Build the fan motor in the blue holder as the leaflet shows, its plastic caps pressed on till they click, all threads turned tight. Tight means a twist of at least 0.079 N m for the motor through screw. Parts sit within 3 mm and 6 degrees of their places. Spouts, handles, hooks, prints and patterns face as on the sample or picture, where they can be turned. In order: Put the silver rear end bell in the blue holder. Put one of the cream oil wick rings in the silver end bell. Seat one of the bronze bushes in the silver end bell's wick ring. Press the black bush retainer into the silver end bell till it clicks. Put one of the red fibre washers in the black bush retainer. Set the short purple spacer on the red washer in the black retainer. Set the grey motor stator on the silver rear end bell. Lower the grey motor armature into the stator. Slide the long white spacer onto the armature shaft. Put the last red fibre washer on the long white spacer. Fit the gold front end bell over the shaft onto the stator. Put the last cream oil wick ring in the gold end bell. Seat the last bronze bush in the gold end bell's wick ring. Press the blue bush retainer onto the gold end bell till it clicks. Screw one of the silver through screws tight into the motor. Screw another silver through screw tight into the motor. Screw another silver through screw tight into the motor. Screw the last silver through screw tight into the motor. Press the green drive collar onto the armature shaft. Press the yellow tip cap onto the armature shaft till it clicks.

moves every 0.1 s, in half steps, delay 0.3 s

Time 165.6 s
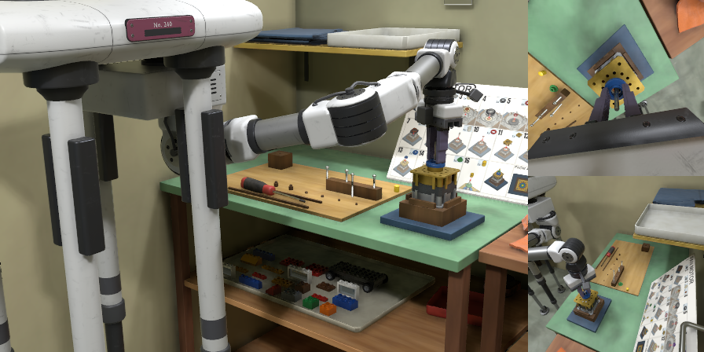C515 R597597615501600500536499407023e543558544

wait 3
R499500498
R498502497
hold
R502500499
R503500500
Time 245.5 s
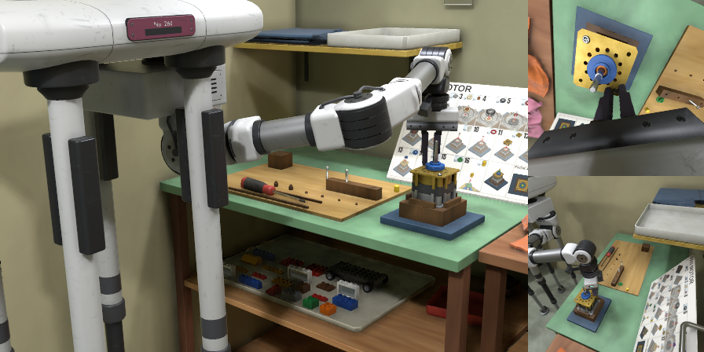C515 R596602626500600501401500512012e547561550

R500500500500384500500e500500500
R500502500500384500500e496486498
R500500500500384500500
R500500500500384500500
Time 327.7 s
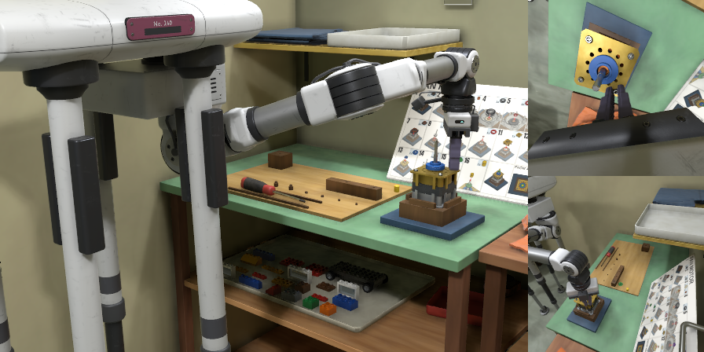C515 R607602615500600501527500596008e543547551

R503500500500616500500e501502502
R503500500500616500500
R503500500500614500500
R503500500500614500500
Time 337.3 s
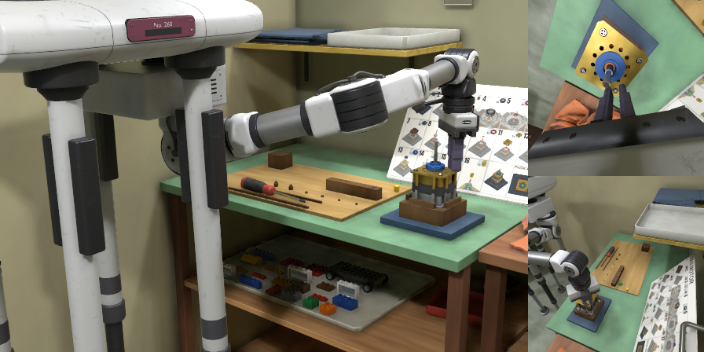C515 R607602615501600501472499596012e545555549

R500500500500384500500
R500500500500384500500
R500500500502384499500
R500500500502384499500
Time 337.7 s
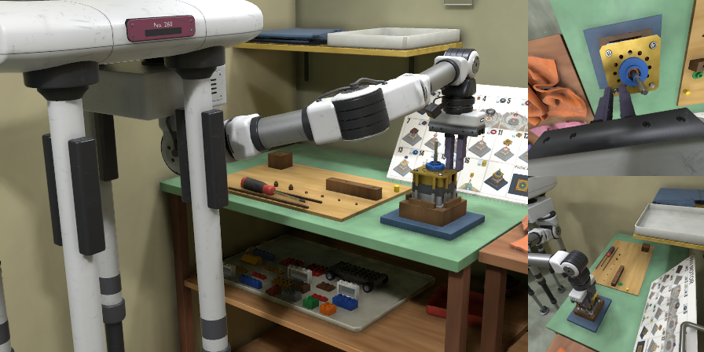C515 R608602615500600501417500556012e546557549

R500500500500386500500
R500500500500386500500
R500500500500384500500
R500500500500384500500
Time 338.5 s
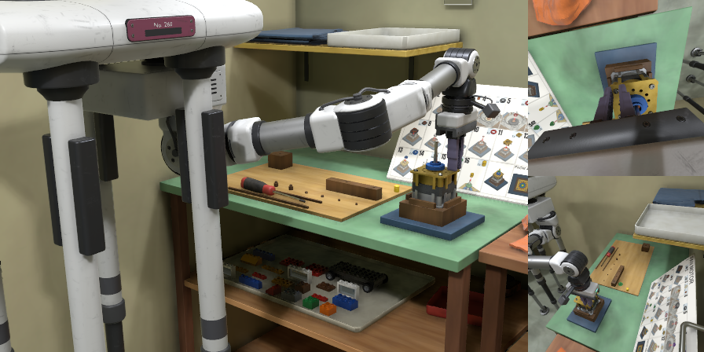C515 R607602615500600501446501416012e547561550

R500502500500384500500
R500498500502392499500
R500498500502428499500
R500500500
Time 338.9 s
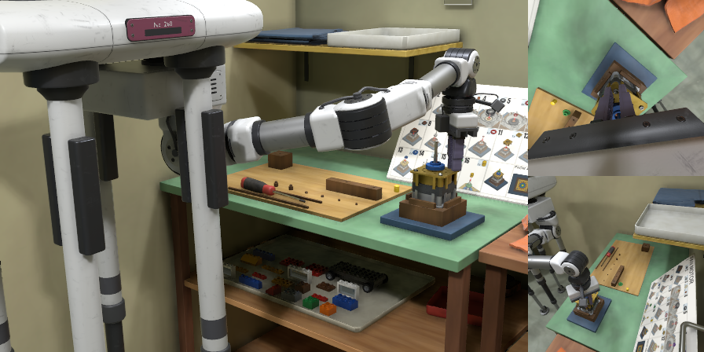C515 R608602615500600500522500402012e547561550

hold
R500500500500500500488
R500500500
hold
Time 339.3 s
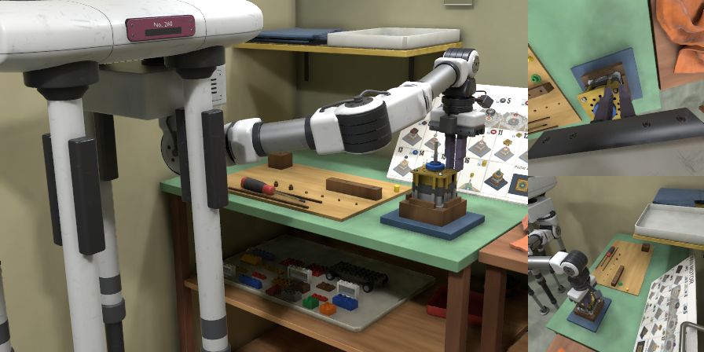C515 R607602615500600501567500426012e547562549

hold
hold
hold
R500500500500544500500
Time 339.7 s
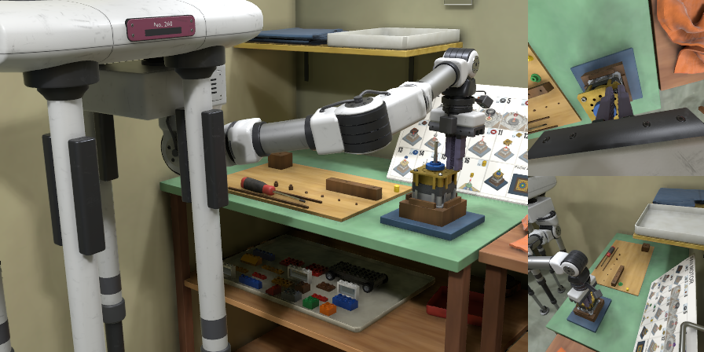C515 R607602615500600501567500426008e547562549

R500500500498590501500
R500500500498614501500
R500500500500614500500
R500500500500616500500
R500500500500616500500
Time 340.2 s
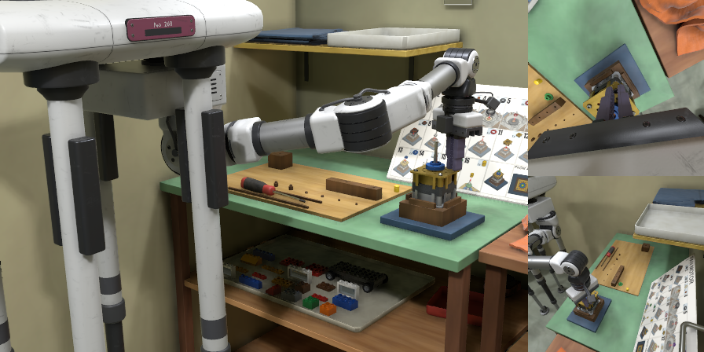C515 R607602615500600500526500403008e547561550

R500500500500616500500
R500500500500616500500
R500500500500616500500
R500500500500616500500
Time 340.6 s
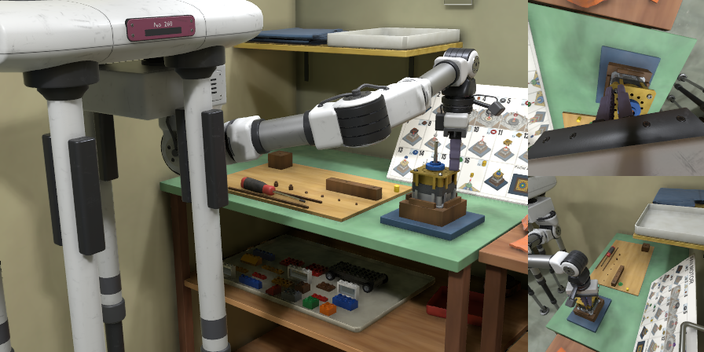C515 R607602615500600501458501409008e546559549

R500500500500616500500
R501500502500616500500
R501500502501614502500
R501500502501614502500
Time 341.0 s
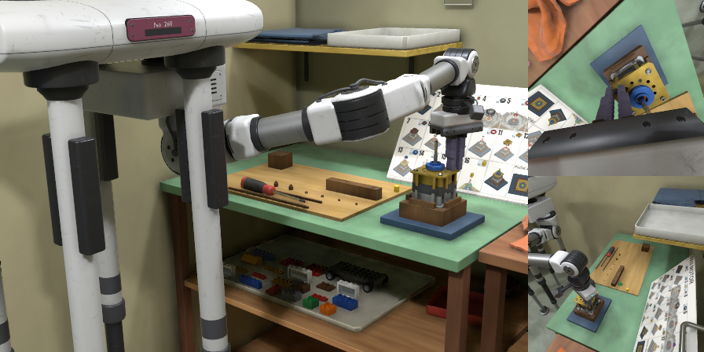C515 R607602615501600501406501467008e545557549

R501500502500616500500
R501500502498616501500
R501500502500616500500
R501500502500616500500
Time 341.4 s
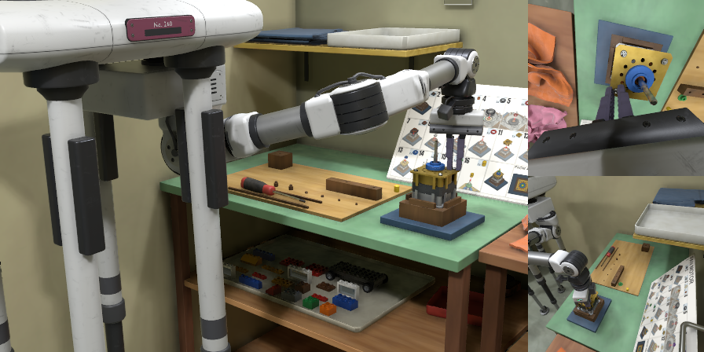C515 R607602615501600501410500543008e545554549

R501500502500616500500
R501500502500616500500
R501500502500616500500
R501500502500616500500e498494501
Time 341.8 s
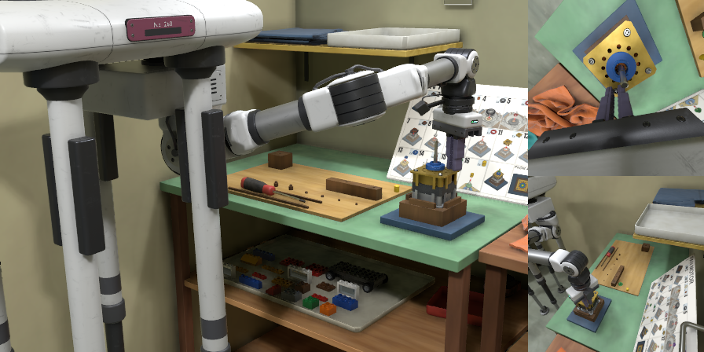C515 R607602615500600501468500595008e544550550

R501500502500614500500
R501500502500614500500e500494503
R501500502500616500500e503506500
R501498502500616500500
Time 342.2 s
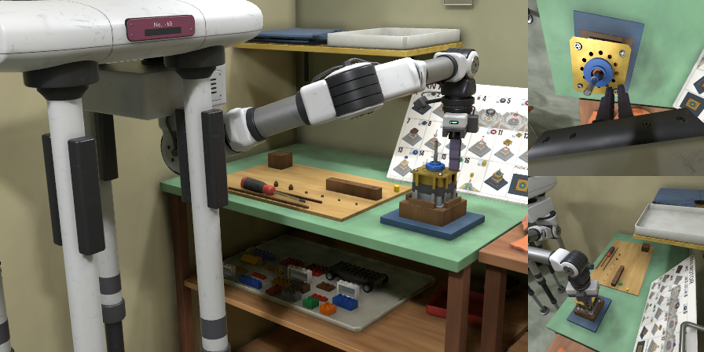C515 R607602615501600501546499589008e543547551

R501498502500616500500e500496503
R501498502500616500500
R501498502500616500500
R501498502500608500510
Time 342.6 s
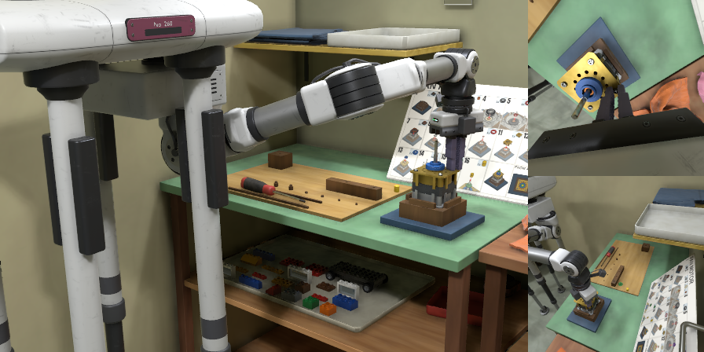C515 R607602615501600500595499530008e543547550

R501500502500572500504
R501500502500522500500
R501500502500460500500
R501500502500414500500
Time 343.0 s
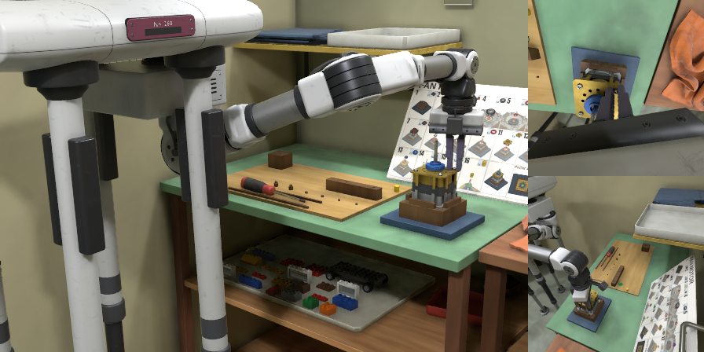C515 R607602615501600500588499453008e542543552

R501500502500390500500
R501500502500382500500
R500500500500380500500
R499500498500382500500
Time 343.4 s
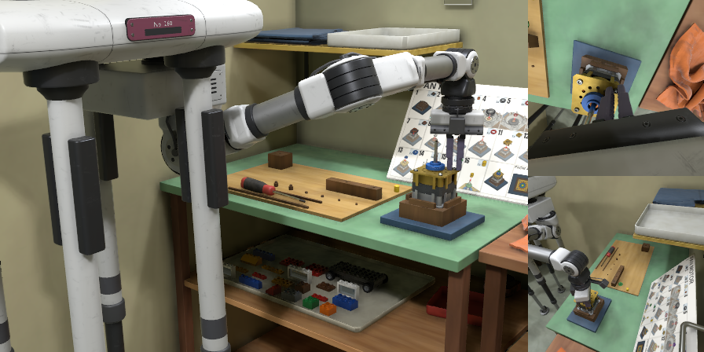C515 R607602615501600500600499495009e542545551

R500500500500384500500
R500500500500386500500
R500500500500384500500
R500500500500384500500
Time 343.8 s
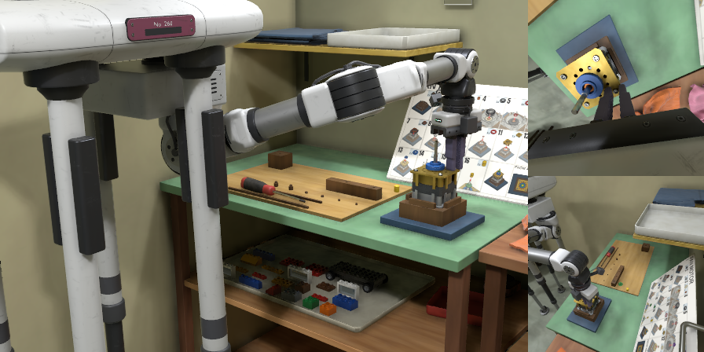C515 R607602615501600500572499569012e544549550

R500500500500384500500
R500500500500386500500
R500500500500384500500
R500500500500384500500
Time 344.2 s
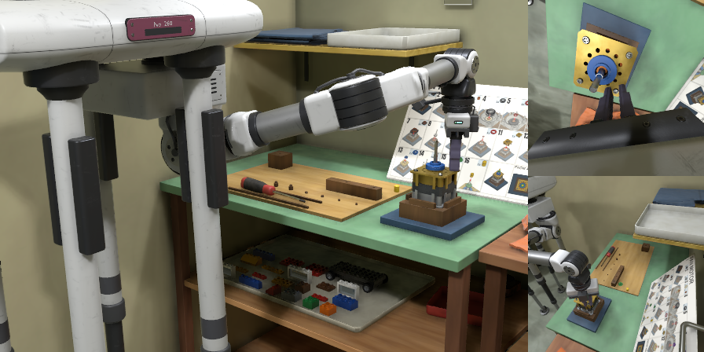C515 R607602615501600500511500599012e544552550

R500500500502384499500
R500500500502384499500
R500500500500384500500
R500500500500384500500
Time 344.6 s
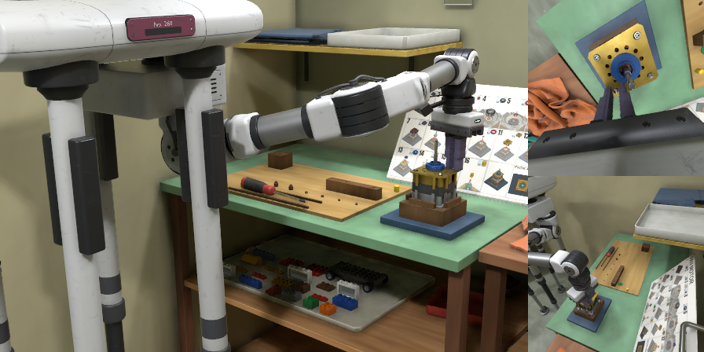C515 R607602615501600501430500571012e545556549

R500500500500386500500
R499502498500386500500
R500500500500384500500
R500500500500384500500
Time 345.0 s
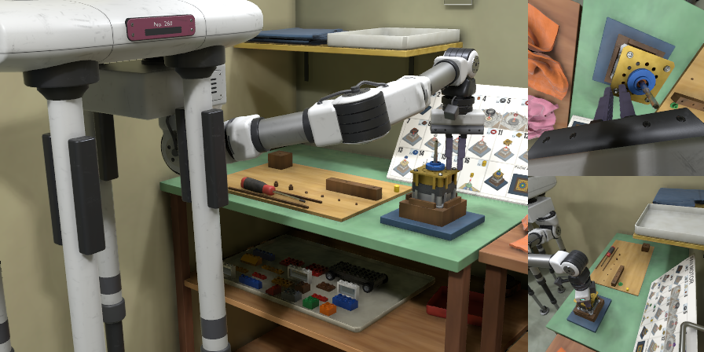C515 R607602615500600501400500500012e546559549

R501500502500384500500
R500502500500384500500
R500500500500384500500e500500500
R500500500500384500500e496488498
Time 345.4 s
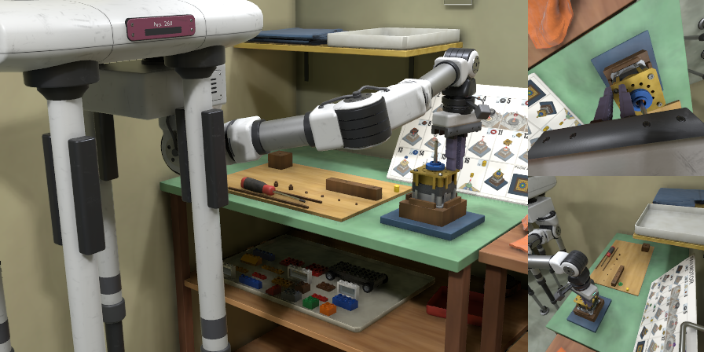C515 R607602615500600501423501436012e546560549

R500500500500384500500
R500500500500384500500
R500500500500384500500
R500500500500392500500
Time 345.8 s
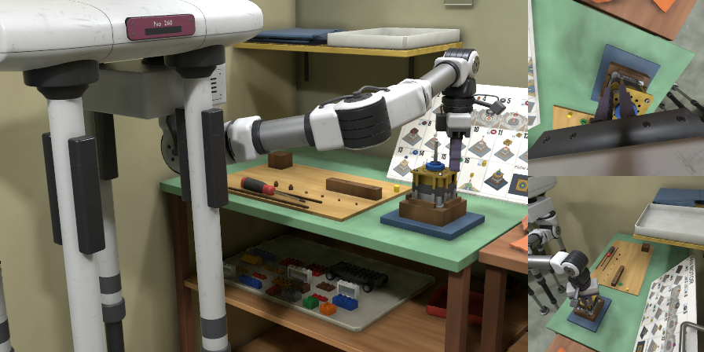C515 R607602615500600500492500400012e547560549

R500500500500428500500
hold
hold
R500500500500500500488
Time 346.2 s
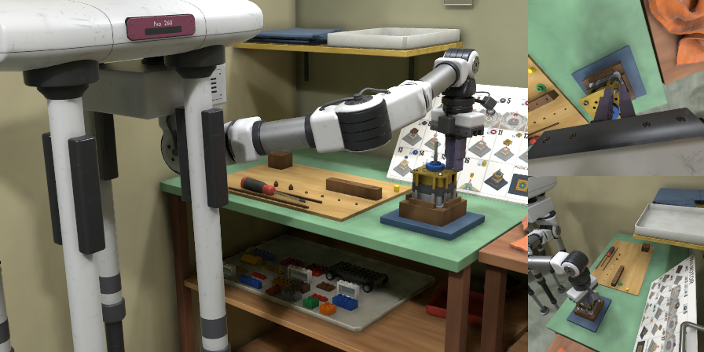C515 R607602615500600500566500425012e547562550

hold
hold
hold
hold
hold
